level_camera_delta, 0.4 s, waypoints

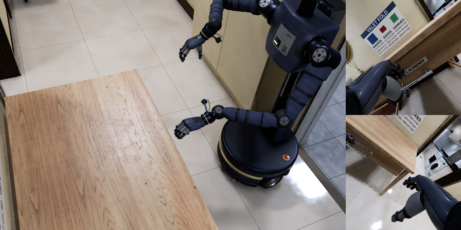R 176 1159 1477, -6 100 -2, -94 -7 -33, 90, tips 15 -6 125, 21 99 125, 4 99 125, -12 100 122, -27 98 106. L 123 1327 1074, -49 85 -20, 79 53 32, 36, tips 15 -21 124, 21 -72 125, 4 -73 125, -13 -72 122, -28 -75 109. Base. Camera 2046, 5 74 67, 100 -6 0

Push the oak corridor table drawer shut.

R500500500500500500499t500500500i500499500m500500500r500499501l500502500 L524483501501502495528t500517500i500482500m500484500r500483500l500484500 B500500500
